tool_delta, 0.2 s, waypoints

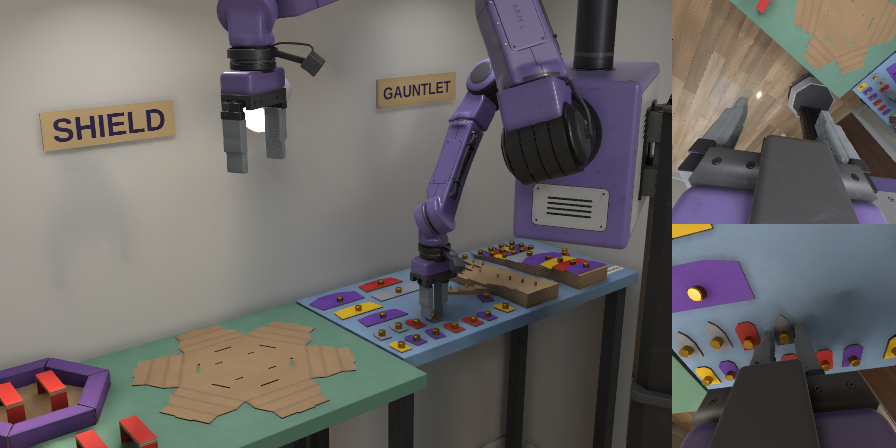R 201 665 1580, 0 100 0, 80 0 60, 29. L -115 220 1091, 0 100 0, 44 0 90, 94. Base. Camera 687, 0 28 96, 100 2 0

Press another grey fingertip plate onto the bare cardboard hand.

R500500505500500500500 L500500500
